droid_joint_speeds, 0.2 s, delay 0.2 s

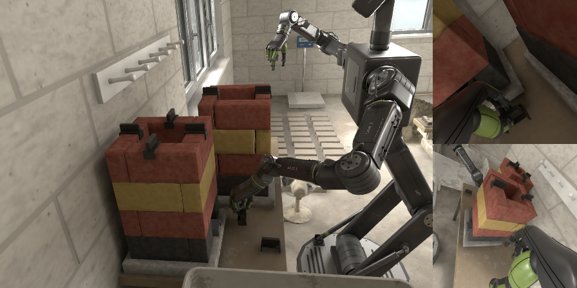R joints 85 83 -51 117 116 -84 -14, 355 -300 463, 0 0 -100, 58 81 0, 44, tips 15 6 125, 15 87 125, 6 44 74, -10 40 66, -21 39 59. L joints 42 55 -70 100 26 -52 62, 498 273 74, 0 0 -100, -100 -3 0, 7, tips 15 -37 124, 24 -59 125, 7 -59 125, -9 -40 60, -21 -40 54. Torso joints 461. Base. Camera 414 1215 813, 15 -88 -44, -99 -13 -7

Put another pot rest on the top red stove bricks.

[0.00, 0.00, 0.00, 0.00, 0.00, 0.00, 0.00, 0.54, 0.000, 0.000, 0.000, 0.000, 0.000, 0.000, 0.000, 0.000, 0.000, 0.000, 0.000, 0.000, 0.000, 0.000, 0.000, 0.00, 0.00, 0.00, 0.00, 0.00, 0.00, 0.00, 1.00, 0.000, 0.000, 0.000, 0.000, 0.000, 0.000, 0.000, 0.000, 0.000, 0.000, 0.000, 0.000, -0.001, -0.004, -0.005, 0.000, 0.000, 0.000, 0.00]
